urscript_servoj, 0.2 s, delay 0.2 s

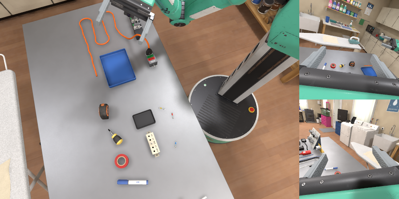R joints -7 36 55 132 -100 64 -32, 453 -506 1305, 97 23 -7, 25 -92 31, 110. L joints 64 45 -58 134 42 -34 -130, 509 1 1328, 50 -86 -7, -85 -50 17, 110. Torso joints 768. Camera 698 -255 1702, -28 -19 -94, -53 85 -1
servoj([-0.1181, 0.6346, 0.9606, 2.2989, -1.7391, 1.1231, -0.5669]) # right
rq_move(0) # right
servoj([1.1206, 0.7860, -1.0132, 2.3364, 0.7273, -0.5939, -2.2738]) # left
rq_move(0) # left
set_torso([0.768])

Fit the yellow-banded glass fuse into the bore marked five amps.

servoj([-0.1250, 0.6167, 0.9564, 2.2989, -1.7408, 1.1175, -0.5860]) # right
servoj([1.0999, 0.7870, -1.0136, 2.3377, 0.7132, -0.5869, -2.2791]) # left
set_torso([0.794])
